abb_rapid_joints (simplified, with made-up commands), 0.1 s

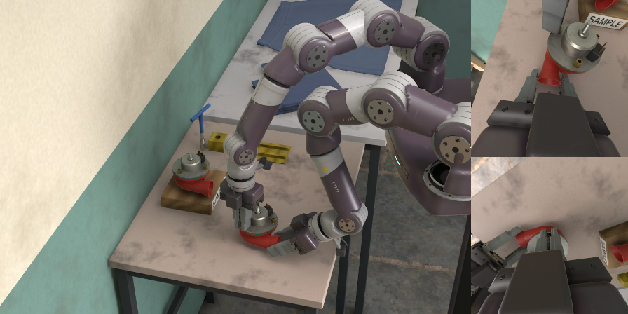R joints -21 58 28 63 1 30 -36, 491 -19 79, 0 1 -100, 84 -54 0, 9. L joints -34 78 26 101 10 -77 5, 407 3 27, 74 -29 -61, -37 -93 -1, 46. Torso joints 841. Base. Camera 506 1338 1269, 0 -81 -59, -100 2 -3
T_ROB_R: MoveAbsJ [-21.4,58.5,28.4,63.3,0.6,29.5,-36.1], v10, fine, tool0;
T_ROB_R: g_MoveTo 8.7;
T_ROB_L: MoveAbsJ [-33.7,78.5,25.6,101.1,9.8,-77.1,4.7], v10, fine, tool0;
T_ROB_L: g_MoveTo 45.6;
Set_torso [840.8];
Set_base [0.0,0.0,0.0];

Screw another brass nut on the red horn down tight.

T_ROB_R: MoveAbsJ [-20.8,58.7,28.1,63.0,0.3,29.7,-4.9], v30, fine, tool0;
T_ROB_R: g_MoveTo 0.0;
T_ROB_L: MoveAbsJ [-33.6,78.6,25.6,101.0,9.7,-77.5,5.0], v10, fine, tool0;
T_ROB_L: g_MoveTo 38.0;
Set_base [-0.1,-0.1,0.0];
